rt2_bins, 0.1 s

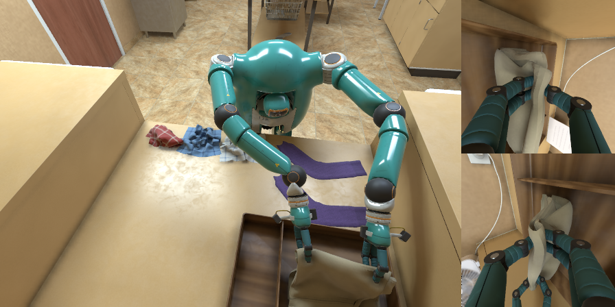R 764 57 133, 80 15 -58, -59 4 -81, 7, tips 0 -12 144, 12 11 146, -12 13 146. L 811 232 136, 79 -7 -61, 61 -9 79, 3, tips 0 10 144, 12 -9 145, -12 -9 145. Base. Camera 994 -122 878, -64 -7 -77, -5 100 -5

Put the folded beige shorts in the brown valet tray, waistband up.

0 125 129 124 127 134 128 255 128 128 128 128 128 128 128 128 128 124 129 124 128 134 128 255 128 128 128 128 128 128 128 128 128 128 128 128
